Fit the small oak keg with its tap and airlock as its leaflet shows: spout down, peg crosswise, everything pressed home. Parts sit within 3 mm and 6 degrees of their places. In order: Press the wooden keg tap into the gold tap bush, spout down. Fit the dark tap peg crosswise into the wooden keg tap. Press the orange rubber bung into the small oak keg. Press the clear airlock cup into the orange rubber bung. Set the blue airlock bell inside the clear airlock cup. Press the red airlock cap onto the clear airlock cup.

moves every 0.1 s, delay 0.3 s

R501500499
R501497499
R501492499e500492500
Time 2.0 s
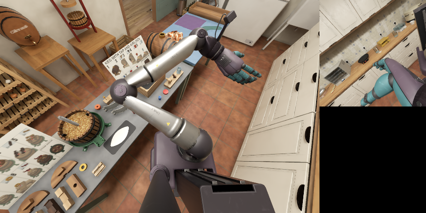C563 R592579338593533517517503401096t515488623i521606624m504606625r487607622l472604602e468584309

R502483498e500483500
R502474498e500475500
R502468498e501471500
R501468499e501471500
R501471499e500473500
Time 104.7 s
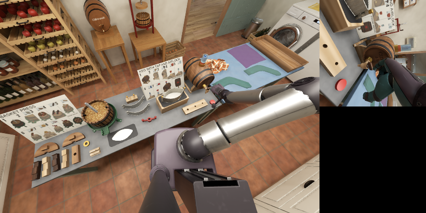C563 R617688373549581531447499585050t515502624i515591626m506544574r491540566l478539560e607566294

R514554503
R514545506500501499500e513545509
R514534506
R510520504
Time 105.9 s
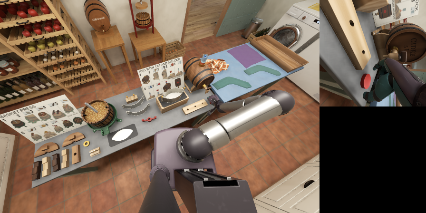C563 R625720374550581529450500586046t515504624i515589626m506544574r491540566l478539560e616594302

Rt500505500i500496500
R500499500500500500500t500504500i500496500
Rt500504500i500495500
Rt500503500i500495500
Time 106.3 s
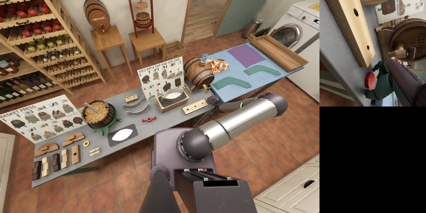C563 R628725376550581529450500586037t515512624i515583626m506544574r491540566l478539560e616600302

Rt500503500i500495500
Rt501503500i500495500
Rt501500500i500499500
Rt501509499i501490498m500500499r499501499l501500499
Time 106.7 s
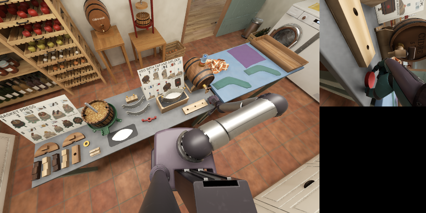C563 R628725376550582529450500586031t515515624i515579626m506544574r491540566l478539560e616600302

Rt501519497i502481496m500500497r500500497l501500497
Rt502527495i503475494
R499498499m500500497r500500497l501500497
R499488499t502527494i503475494m500500497r500500497l501500497
R499475499m500500497r500500497
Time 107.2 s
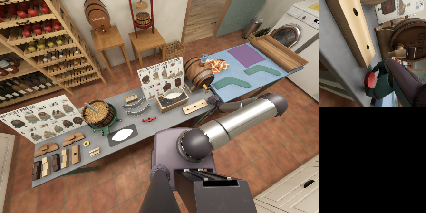C563 R628725376550582529450500586028t515516624i515575625m506544572r490540564l479539558e616600302

R500459497i502474493m500500497r500500497l500500498
R499449495500499500500m500500497r500500497l500500498e495456483
R499441493e494451475
R497437493500498500500m500500497r499501498l500501498
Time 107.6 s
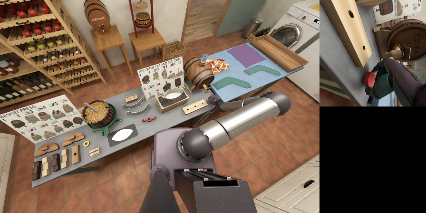C563 R628720376550581529450500586027t515517624i516575625m506544568r491540561l479539555e616597302

R494435499500497500500
R490435506500496500500
R486437515500496500500t501526493m500501498r500501499l500501499
R483440521500496500500
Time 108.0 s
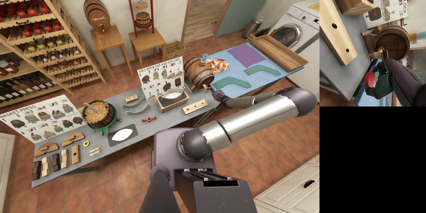C563 R627697374550581530448500585027t515517624i514575625m506544564r490540558l479540552e613576293

R481443526500496500500
R480444529500496500500t501526494r500502499l500501499
R479445532500497500500e513510473
R479446533500497500500e512513482
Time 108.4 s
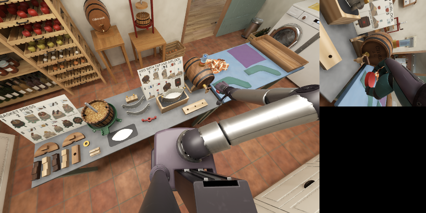C563 R623678379548581532444500583027t515517624i514575625m506545563r490541557l478541551e609567287

R478447535500497500500e506508497
R476450537500496500500e501505507
R475452539501496500500
R474454540501496500500
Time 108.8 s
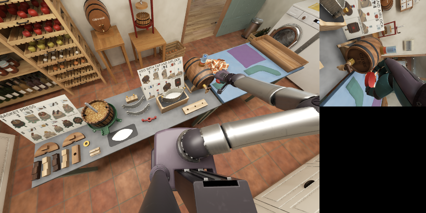C563 R615658392547582534441501580027t514517624i514575625m506545563r490543556l478542551e612568278

R473457543501496500500
R473460546
R472467549500497500500
R471474551500497500500
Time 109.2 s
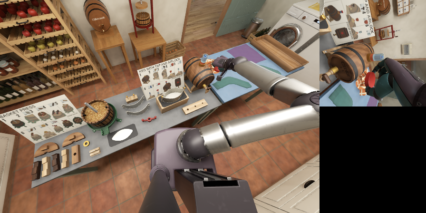C563 R607642406545581537437500578027t514517624i514575625m506545563r490543556l478542551e611568285

R471484551500497500500e487513548
R473493548501498500500e486515546
R479507536
R486516523501499500500
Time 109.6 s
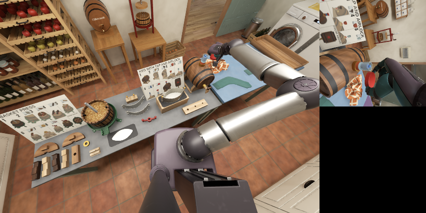C563 R597632424543582538434500575027t514517624i514575625m506545563r490543556l478542551e606570300

R494515510
hold
hold
hold
